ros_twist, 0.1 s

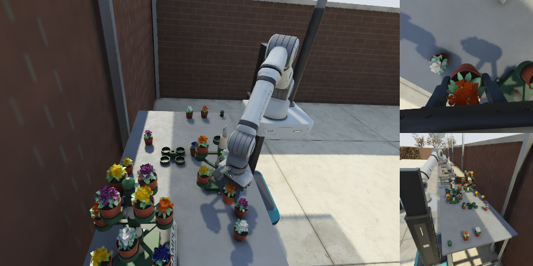R 582 -345 918, 0 0 -100, -77 -64 0, 54. Base. Camera 1070 -534 1506, -83 10 -55, 8 99 7

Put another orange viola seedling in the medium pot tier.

twist: {linear: {x: -0.124, y: 0.158, z: 0.126}, angular: {x: -0.04, y: -0.04, z: 0.18}}
gripper: {position: 0.051}
cmd_vel: {linear: {x: 0.000, y: 0.000}, angular: {z: 0.00}}
